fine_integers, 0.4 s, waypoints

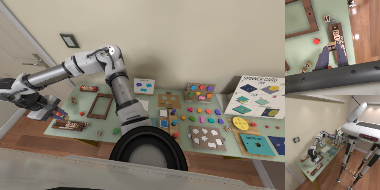R 393 456 123, 0 -16 -99, -100 -1 0, 20. Base. Head 7 54. Camera 242 9 603, 58 7 -81, 12 -99 0
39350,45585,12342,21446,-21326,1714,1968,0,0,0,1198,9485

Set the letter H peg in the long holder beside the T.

37731,50494,7221,21601,-21274,1626,0,4,1,0,1196,9485
